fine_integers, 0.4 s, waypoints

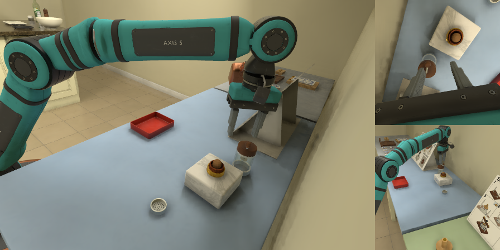R 695 613 160, 0 0 -100, -58 -81 0, 54. Camera 942 210 423, -65 56 -51, 60 79 10
69475,61348,16011,29868,-9613,-28,5411

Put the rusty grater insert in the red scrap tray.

69418,54060,12227,29857,-9613,-9,5411
